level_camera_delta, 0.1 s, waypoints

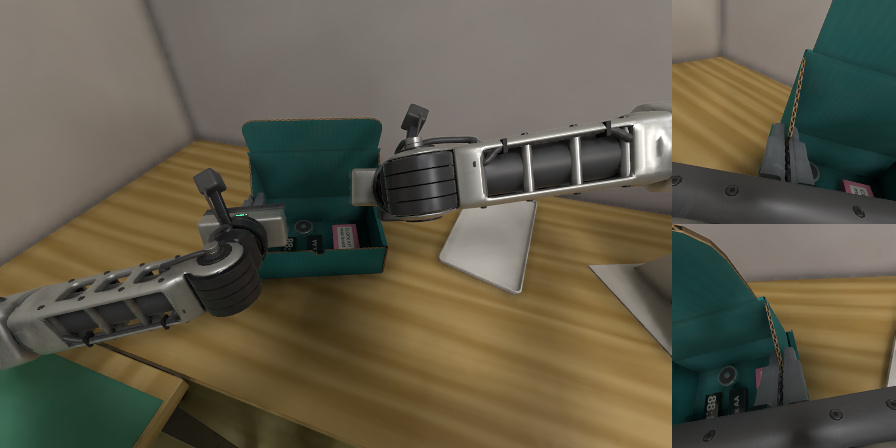R 72 270 380, -3 60 80, 100 1 3, 2. L -137 288 370, -10 25 96, 99 -2 11, 2. Base. Head -4 43. Camera 1242, 0 68 73, 100 0 0

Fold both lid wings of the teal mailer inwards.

R502518489518498500498 L500516491518503503498 E499500
